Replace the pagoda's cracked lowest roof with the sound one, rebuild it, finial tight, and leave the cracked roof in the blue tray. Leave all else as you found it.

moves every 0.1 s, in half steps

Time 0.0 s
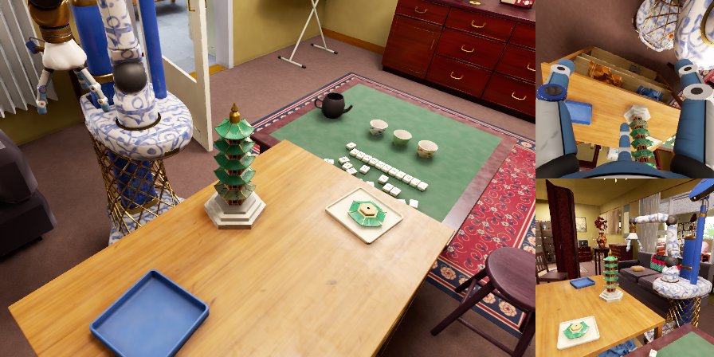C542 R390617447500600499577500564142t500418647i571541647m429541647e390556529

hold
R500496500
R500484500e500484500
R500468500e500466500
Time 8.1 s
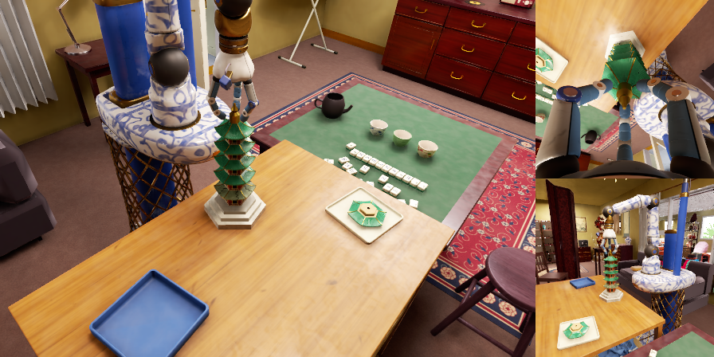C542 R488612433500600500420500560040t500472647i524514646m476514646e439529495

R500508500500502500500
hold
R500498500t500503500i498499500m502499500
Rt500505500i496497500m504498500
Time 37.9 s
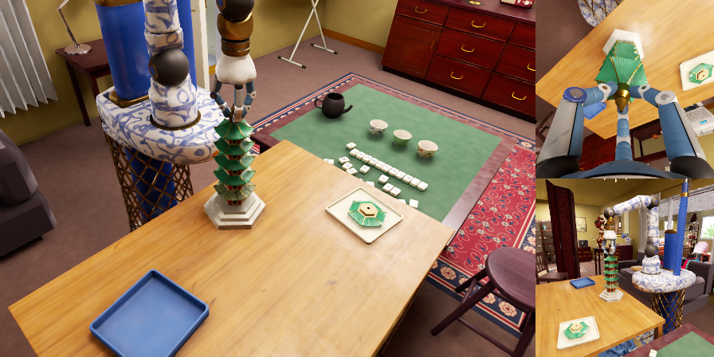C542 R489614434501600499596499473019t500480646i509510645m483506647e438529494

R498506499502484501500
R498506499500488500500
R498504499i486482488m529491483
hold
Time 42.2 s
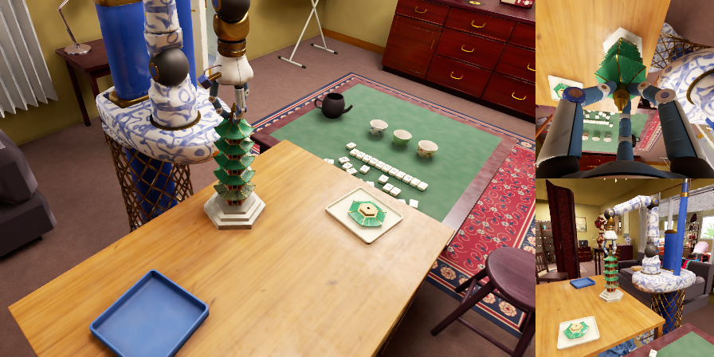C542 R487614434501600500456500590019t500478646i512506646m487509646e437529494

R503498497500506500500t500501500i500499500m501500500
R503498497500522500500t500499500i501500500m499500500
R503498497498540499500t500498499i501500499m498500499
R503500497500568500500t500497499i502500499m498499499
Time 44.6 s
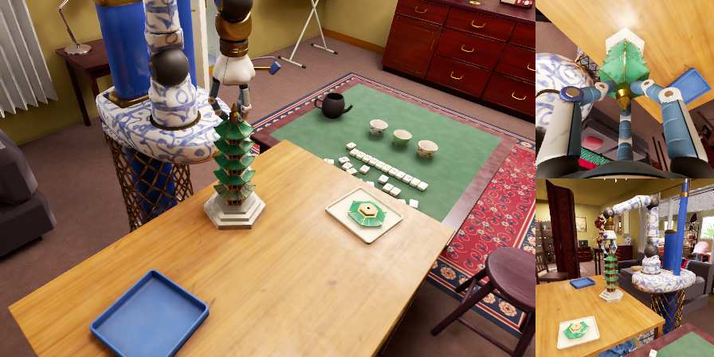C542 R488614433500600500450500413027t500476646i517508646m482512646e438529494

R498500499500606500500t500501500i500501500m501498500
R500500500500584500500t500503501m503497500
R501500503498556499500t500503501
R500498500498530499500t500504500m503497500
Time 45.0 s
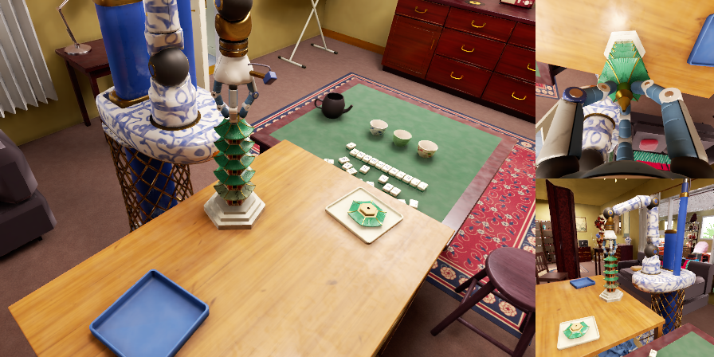C542 R488614433500600499413500450024t500479647i517509646m484510647e438529494

R500498500500514500500t500505500m499500500
Rt500505500
Rt500502499i497499499m504497498
Rt500504498i493496497m509494496
hold
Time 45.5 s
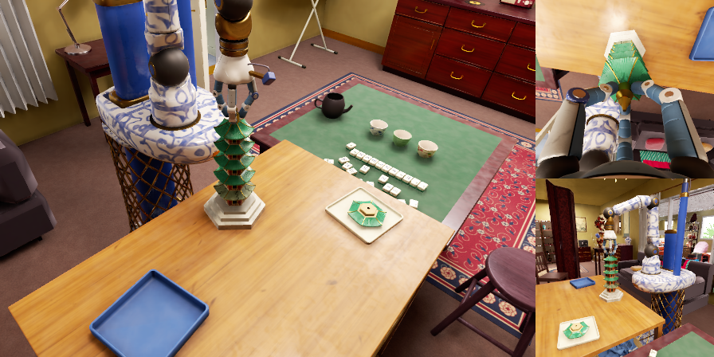C542 R488613433500600500412500453022t500481647i516509646m484510647e438529494

R500500500500496500500i495497498m507496497
R500500500500480500500t500504498i494497498m508496497
R500500500500460500500t500505497i493497497m509496496
R500500500500430500500
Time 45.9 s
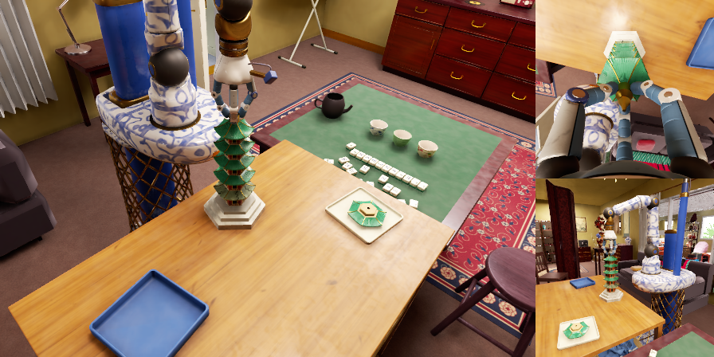C542 R488613433500600500419500441021t500481646i516509646m484509646e438529494

R500500500500406500500t500505498
R500498500500394500500
R500498500500392500500t500506497i492496496m510495495
R500498500500392500500t500507497i491495496m512495495
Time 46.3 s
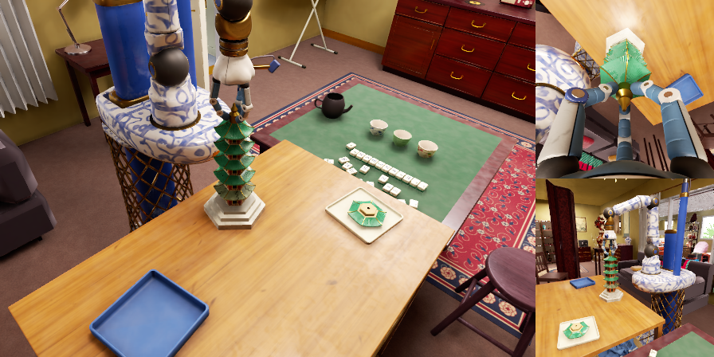C542 R488613433500600499477500403021t500481646i515509646m484509646e438529494

R500498500500392500500i491495495m512495494
R500498500500392500500
R500498500500390500500
R500498500500392500500
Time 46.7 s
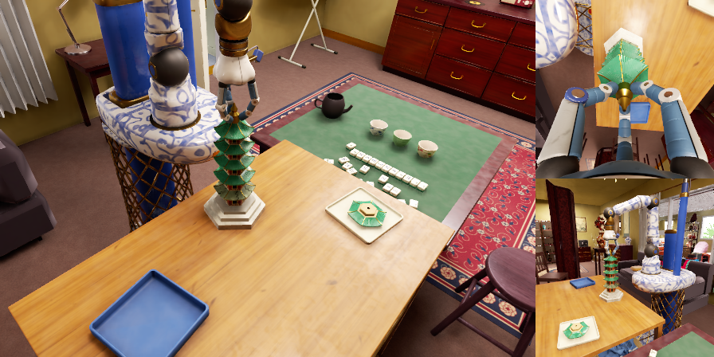C542 R488613433501600499552499415020t500481646i516509646m485509646e438529494

R500498500500392500500
R500498500500392500500
R498498499500390500500
R498498499500390500500
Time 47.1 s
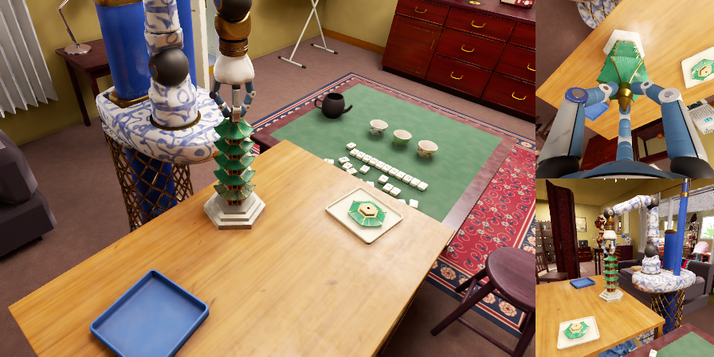C542 R488613433501600500597499476020t500481646i516509646m485509646e437529494

R498498499499392502500
R500498500499392502500
R500498500500390500500
R498498499500392500500
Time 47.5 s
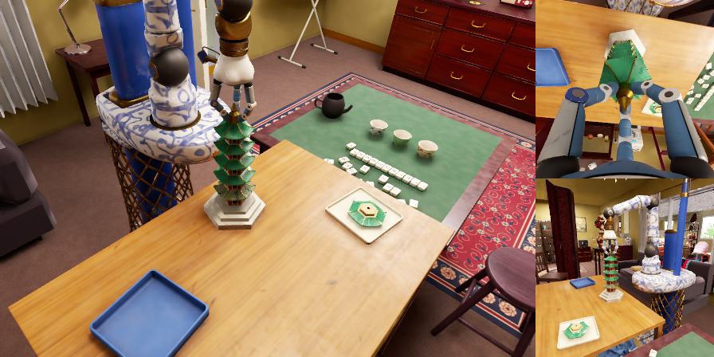C542 R488613433501600500586499552020t500482646i516509646m485509646e438529494

R498498499500392500500
R498498499500392500500
R498498499500392500500
R498498499498392499500
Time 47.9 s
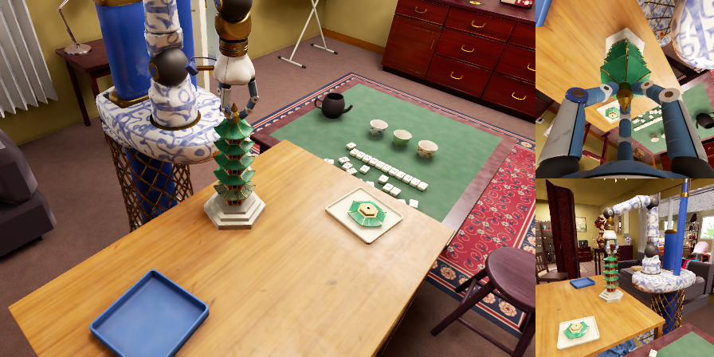C542 R488613433501600500534500594020t500482646i516509646m485510646e437529494

R500498500498394499500
R498498499500414500500
R498498499500440500500
R500498500500468500500
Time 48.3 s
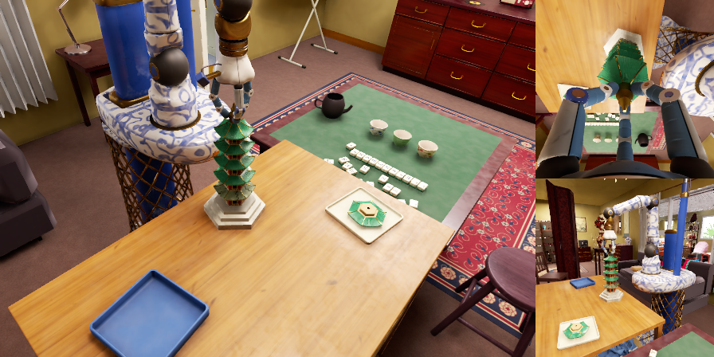C542 R488613433501600500465500594020t500482646i515509646m485509646e437529494

hold
hold
Rt500504498i493497497m509496496
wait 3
R499496497
hold
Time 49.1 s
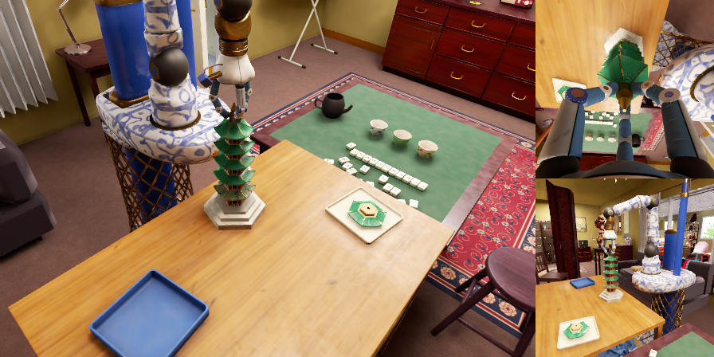C542 R488613433501600500460500592021t500481646i516510646m485510647e437529494

hold
Rt500505498i492495496m511495495
Rt500506497i491495495m512494494
Rt500503499i495497498m506497498
R500498500500502500500t500499500i500501500m500500501
R500498500500514500500i501501500m499500500
R500498500500528500500t500498500i502501500m499501500
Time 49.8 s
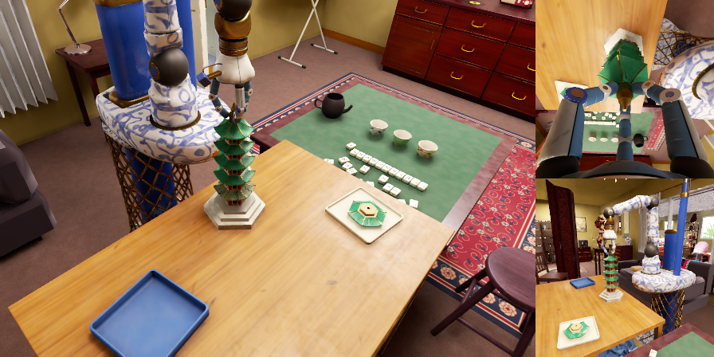C542 R488613433501600500466500594024t500480646i517510646m483511647e437529494

R500500500500552500500t500498500i502501500m498501499
R501500498500582500500t500497500i502501500m498501499
R500500500500602500500i502501500m497501499
R500500500500608500500t500498500i502501500m496502500
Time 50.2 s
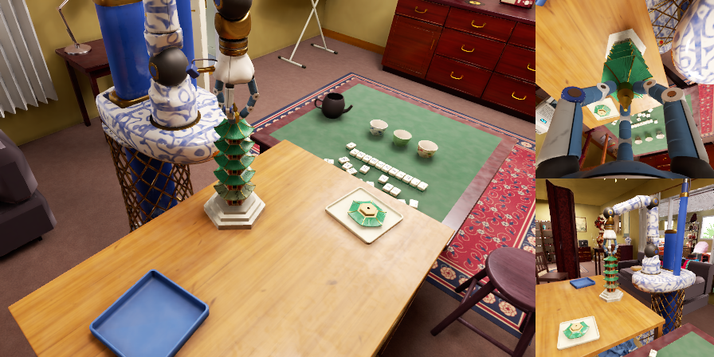C542 R488613433501600500525500597029t500477646i519512646m481512646e437529494

R500500500500608500500t500498500i503501500m497501500
R500500500500608500500
R500500500502608501500
R500500500502608501500
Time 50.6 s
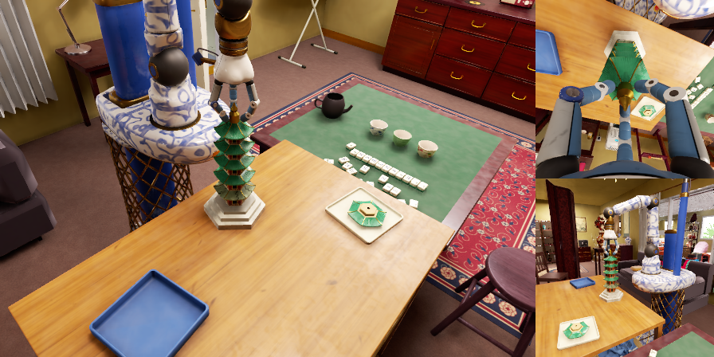C542 R488613433501600500586500551033t500476646i521512646m479513646e437529494

R500500500500608500500
R500500500500608500500
R500500500500608500500
R500500500500608500500
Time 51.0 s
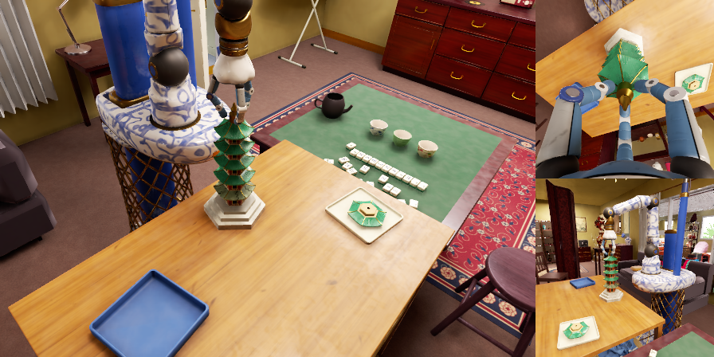C542 R488613433500600500597500477033t500476646i521512646m479513646e438529494

R500500500500610500500
R500498500500610500500
R500500500500608500500
R500500500501608498500
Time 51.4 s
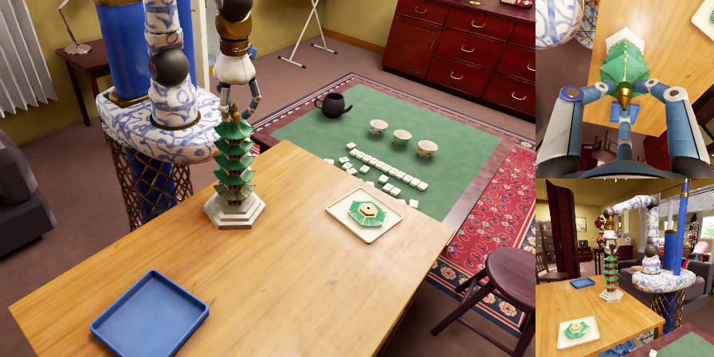C542 R488613433500600500553500415033t500476646i521512646m479513646e438529494

R498500499501608498500
R498500499500610500500
R500500500500610500500
R500500500500608500500
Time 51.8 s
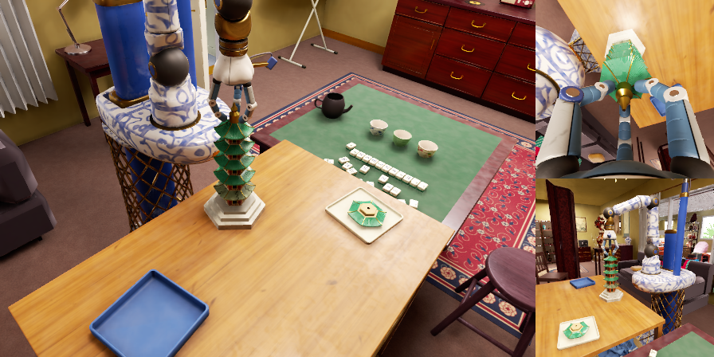C542 R488613433501600500477500403033t500476646i521512646m479513646e438529494

R500498500500606500500
R500500500500608500500
R500500500500594500500t500503500i497498500m504498500
R500500500500570500500
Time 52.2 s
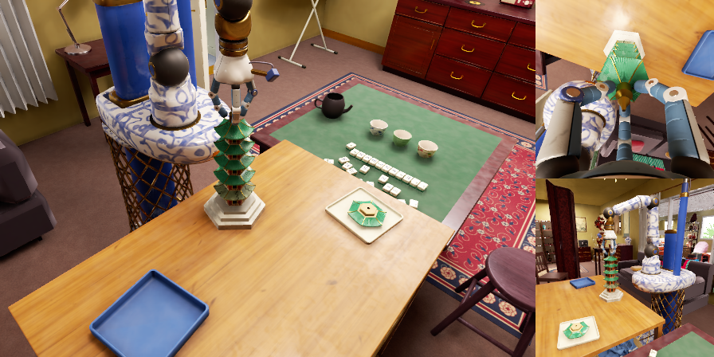C542 R488613433500600500419500441031t500477646i520512646m480512646e438529494

R500500500500544500500t500503500i497498500m504498500
R500500500500520500500t500503501i496498500m504497500
R500498500500508500500t500503500m504497500
Rt500504500i496498500m504497500
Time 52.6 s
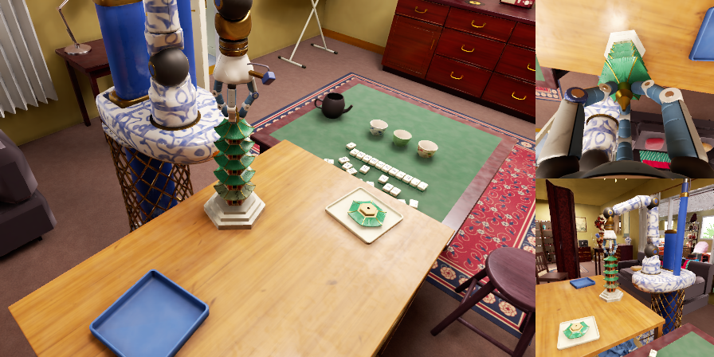C542 R488613433500600500412500453024t500480647i517510646m483510647e438529494

R500500500t500499500i496498500m500500499
Rt500501500i500499500m502499499
Rt500504498i496498498m506496497
Rt500508497i493496496m510494496
Rt500507497
hold
R502500501
hold
R500500500
hold
R500500500500496500500
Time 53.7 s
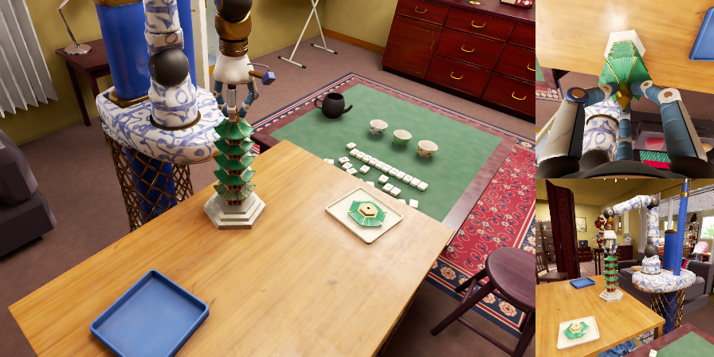C542 R488613433500600500412500453021t500481646i515509646m485509647e438529494

R500500500500480500500
R500500500500460500500
R502500501500430500500
R502500501500406500500
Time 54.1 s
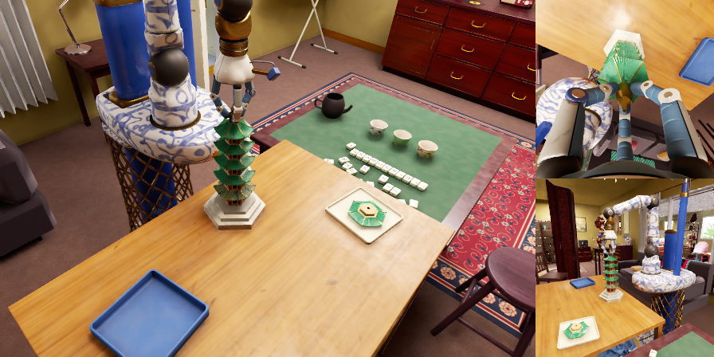C542 R488613433500600500435500424021t500481646i515509646m484509647e438529494

R500500500500394500500
R500500500500390500500t500507497i492494496m510493495
R500500500500390500500i491494495m511493494
R500500500500392500500t500508497m512493494
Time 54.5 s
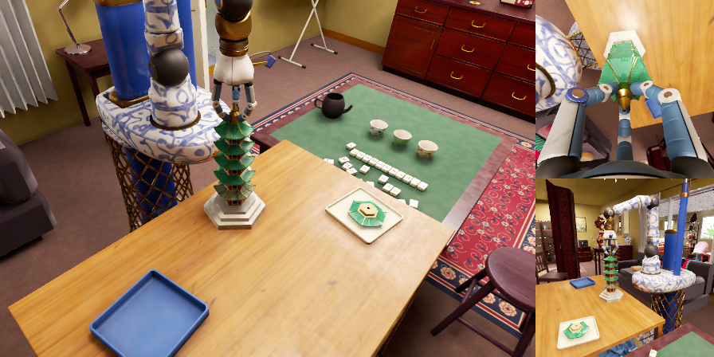C542 R488613433501600499507499400020t500481646i515509646m484509647e438529494

R499500502500392500500
R499500502500392500500
R500500500500390500500i491494495
R500500500500392500500
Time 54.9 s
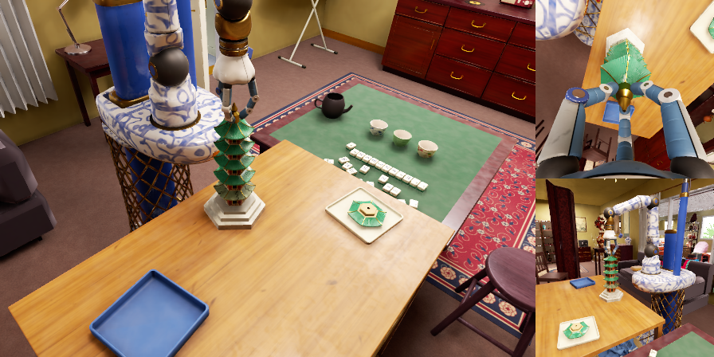C542 R488613433501600499575499433020t500481646i515509646m485509647e438529494

R500500500500392500500
R500500500500390500500
R500500500499392502500
R500500500499392502500
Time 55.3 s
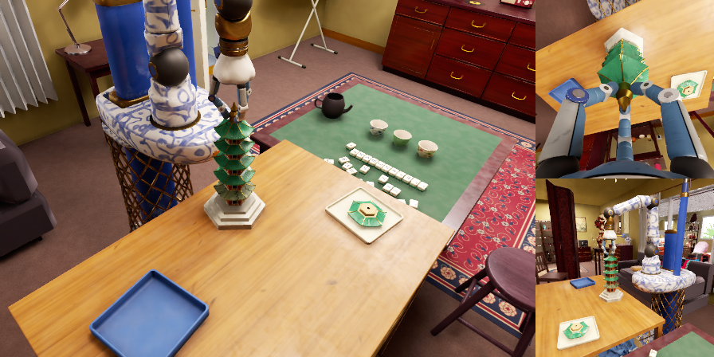C542 R488613433501600500600499496020t500481646i515509646m485509647e437529494

R498500499500392500500
R498500499500390500500
R498500499500390500500
R500500500500392500500
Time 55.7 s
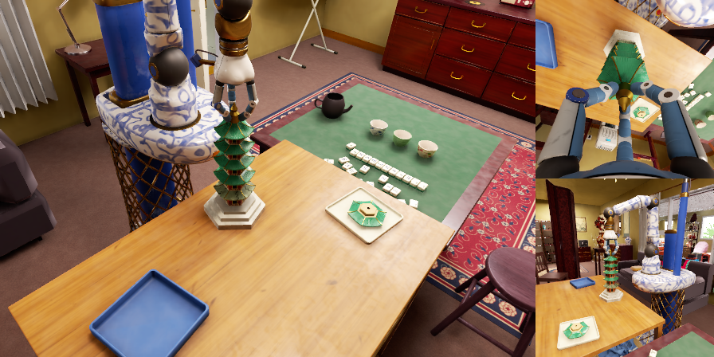C542 R488613433501600500567500574020t500482646i515509646m485509647e437529494

R501500498500392500500
R501500498500392500500
R500500500500390500500
R500500500498394499500
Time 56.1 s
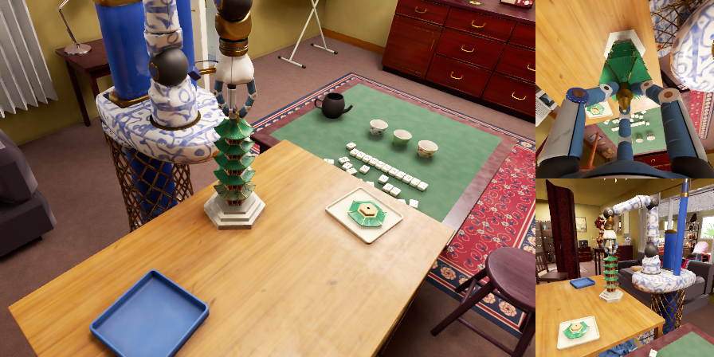C542 R488613433501600500496500600020t500482646i515509646m485509647e437529494

R501500498498416499500
R501500498500440500500
R501500498500468500500
hold
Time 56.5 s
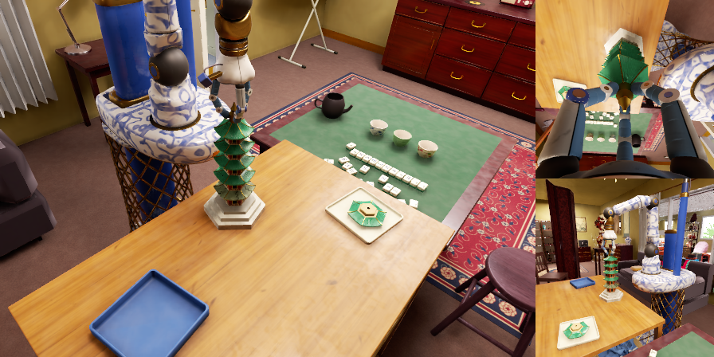C542 R488613433501600500460501592020t500482646i515509646m485509647e437529494

hold
R500500500500502500500t500506497i493494496m509495496
R500500500500506500500t500502499i497498499m503498499
R501500498500522500500t500499500i500501500m499500500
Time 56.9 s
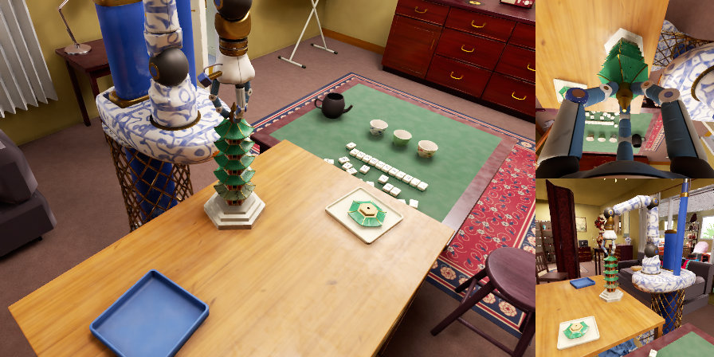C542 R488613433501600500463501593021t500481646i516509646m485510647e437529494

R501500498500540500500t500499500i501501500m499501500
R500500500500568500500t500498500i501501500m498500500
R500500500500592500500t500497500i502501500m498501500
R500500500500604500500t500496500i503502500m495502500
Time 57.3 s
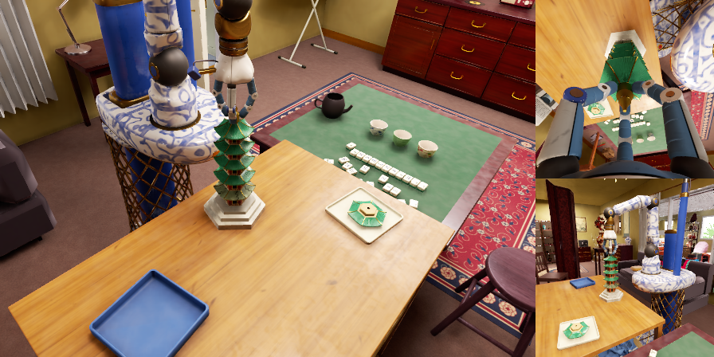C542 R488613433501600499515501599026t500478646i518511646m482511647e437529494

R500500500502608501500i504502500
R500500500502610501500t500498500
R500500500500610500500
R500500500500608500500t500499500
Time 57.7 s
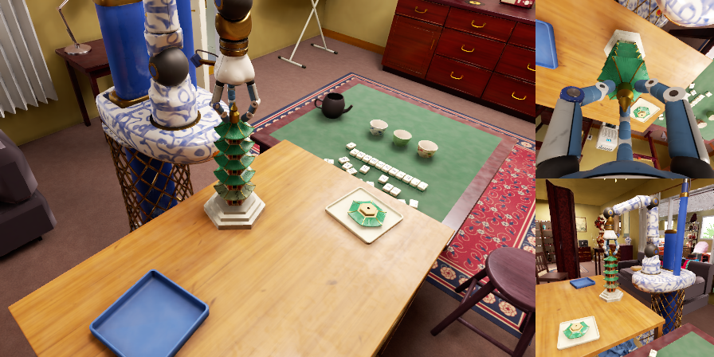C542 R488613433500600500580500560033t500476646i521512646m478513647e437529494

R500498500500608500500
R500498500500608500500
R500500500500608500500
R500500500500608500500
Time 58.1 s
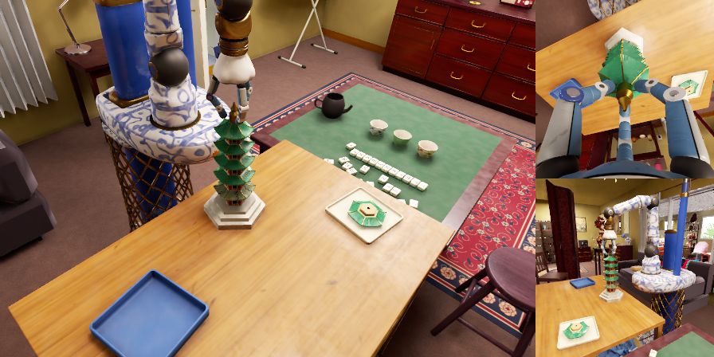C542 R488613433500600499599500486034t500475646i521512646m478513647e437529494

R500500500500608500500
R500500500501608498500
R500500500501608498500
R500500500500608500500
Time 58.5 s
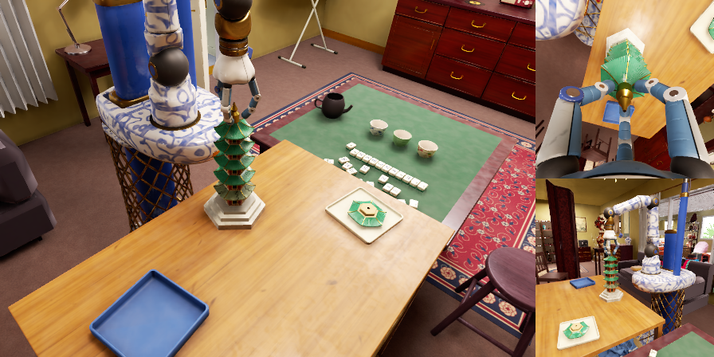C542 R488613433501600500568499427034t500475646i521512646m478513647e438529494

R500500500500608500500
R500500500500610500500
R500498500500610500500
R500498500500608500500
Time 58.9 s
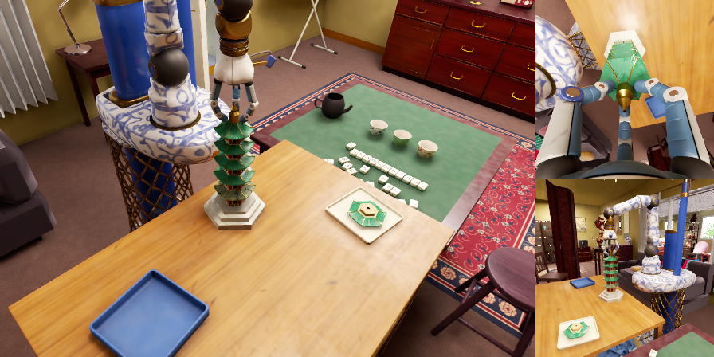C542 R488613433500600500487500401034t500475646i521512646m478513647e438529494

R500500500500608500500
R500500500501608498500
R500500500501604498500t500502500i498499500m503498499
R500500500500582500500t500504500i496498500m505497499
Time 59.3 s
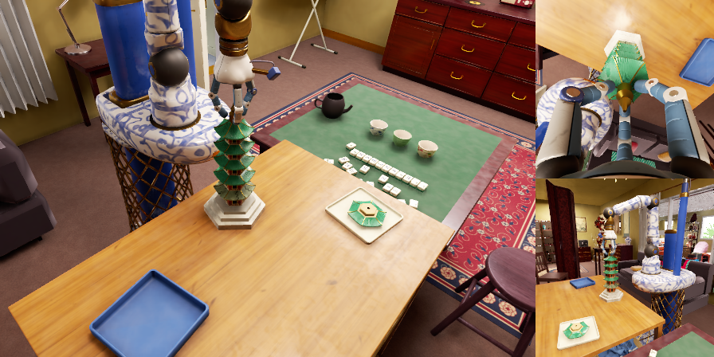C542 R488613433501600500428501430033t500476646i521512646m479512647e438529494

R500500500500556500500t500504500
R500500500500530500500t500504500i496498500m504498500
R500500500500514500500t500504500i496498500m504498500
Rt500504500i496498500m499500500
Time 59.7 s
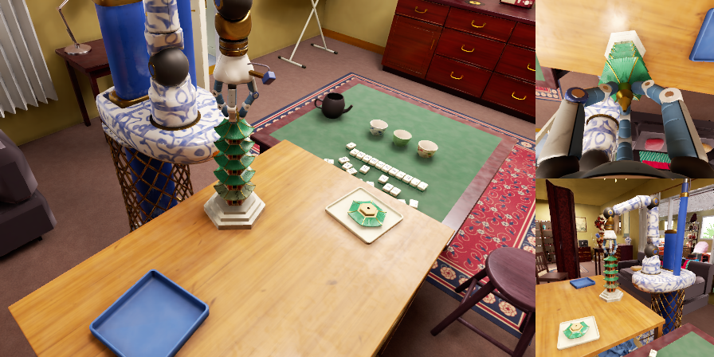C542 R488613433501600500412501453023t500481646i517510647m483510647e438529494

R500500500t500499500i496497500
Rt500502499i497498498m504497498
Rt500506497i493495496m509494496
R500498500500496500500t500504498i496498497m506496498
R500498500500480500500t500504498i495497497m506497498
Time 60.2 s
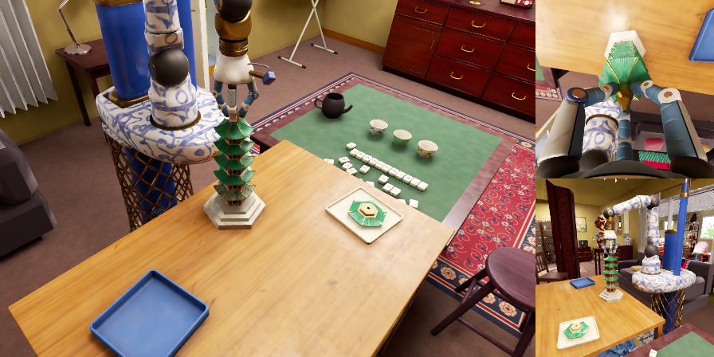C542 R488613433501600500413501451021t500481646i516509646m483509646e438529494

R500498500500460500500t500505498i494496497m507496497
R499498502500430500500
R499498502500406500500
R500498500500394500500t500506498i493495497m508496497
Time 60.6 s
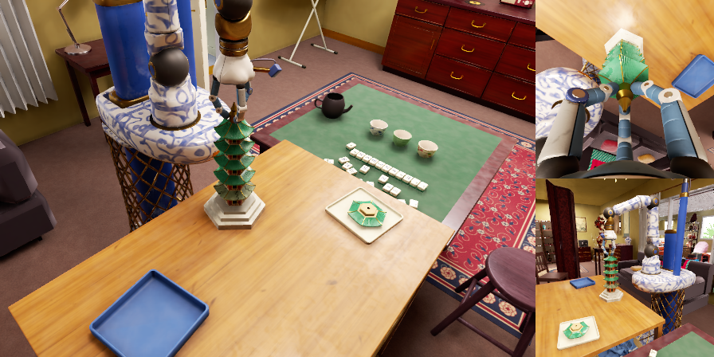C542 R488613433501600500450500413021t500482646i516510646m484509646e438529495

R500498500500392500500i492494496m509495496
R498498499500390500500t500507497i491493495m510494495
R498498499500392500500t500508497i491493495
R500498500500392500500
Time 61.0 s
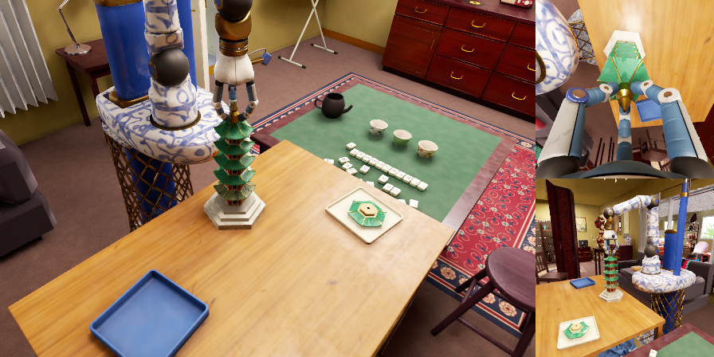C542 R488613433501600500526500403020t500482646i516509646m484509646e438529494

R500498500500390500500
R500498500500392500500
R500498500500392500500
R500498500500392500500
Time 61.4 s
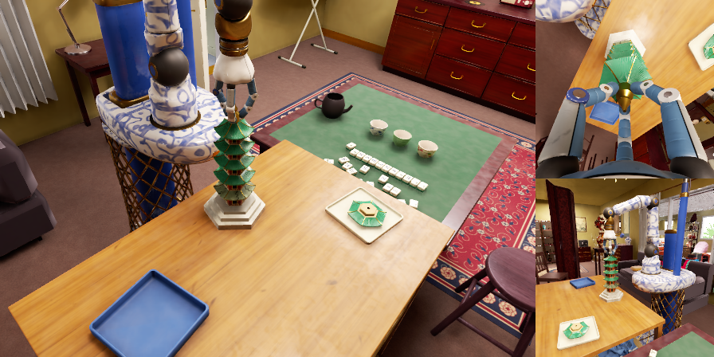C542 R488613433500600500587500450020t500482646i516509646m484509646e438529494

R500498500500392500500
R500498500500392500500
R500498500500390500500
R500498500500392500500
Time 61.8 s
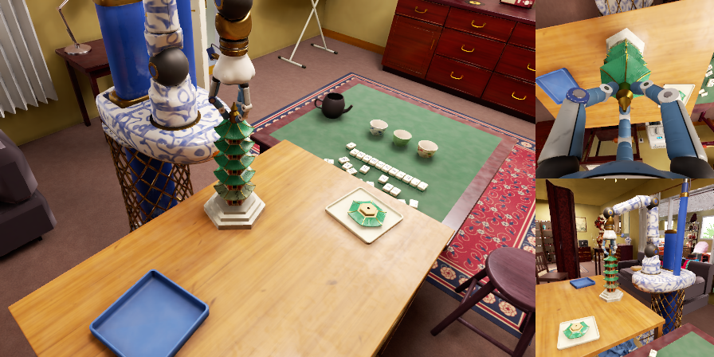C542 R488613433500600500597500525020t500482646i516509646m484509646e438529494

R500498500500392500500
R500498500500392500500
R500498500500392500500
R500498500500390500500
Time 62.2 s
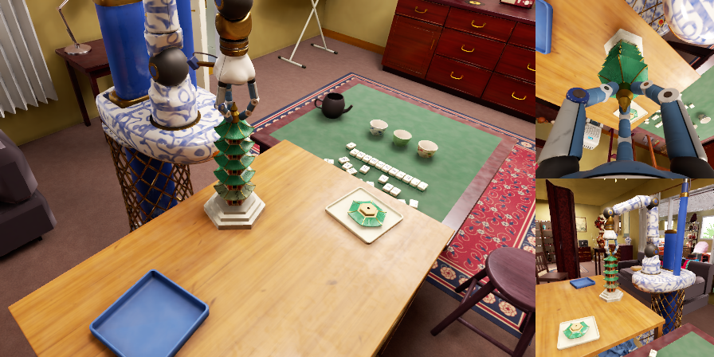C542 R488613433500600500551500586020t500482646i516509646m484509646e437529494

R500498500500392500500
R501498498501392498500
R501498498501396498500
R500498500498414499500
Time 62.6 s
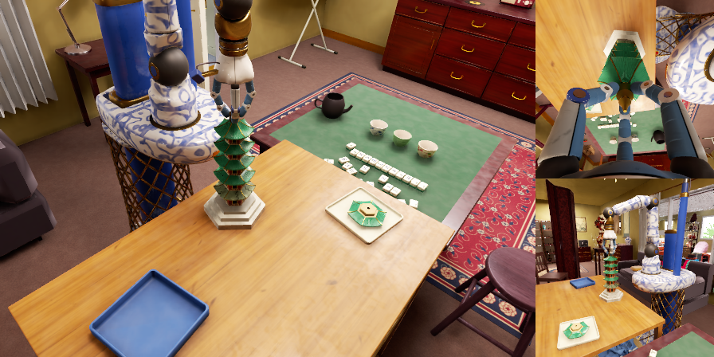C542 R488613433501600500479500598020t500482646i516509646m484509646e437529494

R500498500498440499500
R500498500500468500500t500506497i492493496m508494496
Rt500505498i494494497m506496497
hold
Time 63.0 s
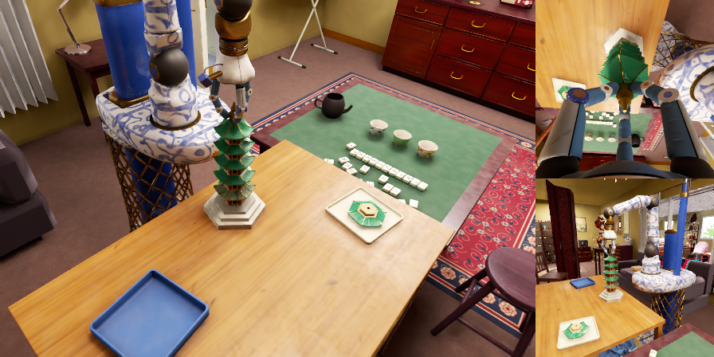C542 R488613433501600500460500592021t500482646i516509647m484509646e437529494

R500498500500500500500
Rt500504498i495496497m505497498
R500498500500502500500t500501499i498499499m502499499
R500498500500506500500t500499500i501500500m499500500
R500498500500520500500t500499500i501501500m499501500
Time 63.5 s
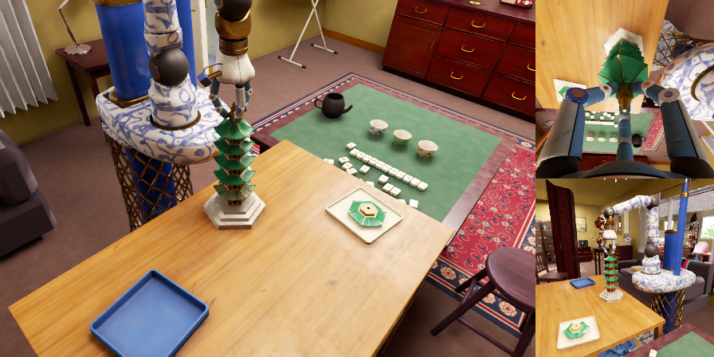C542 R488613433501600500461500592023t500481646i517509647m483510647e437529494

R500500500500540500500t500498500i502501500m498501500
R498500499500568500500t500498500i502501500m498501500
R498500499500592500500t500496500i504503500m496502500
R500500500500606500500t500496500
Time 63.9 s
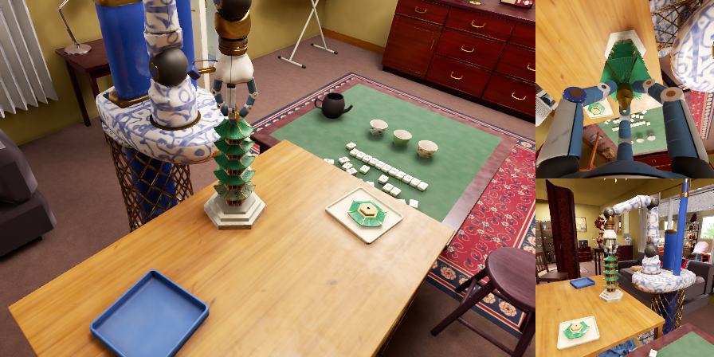C542 R488613433501600499515500599030t500477647i520511647m480511647e437529494

R500500500500608500500
R500500500500608500500
R500498500500608500500
R500500500502608501500
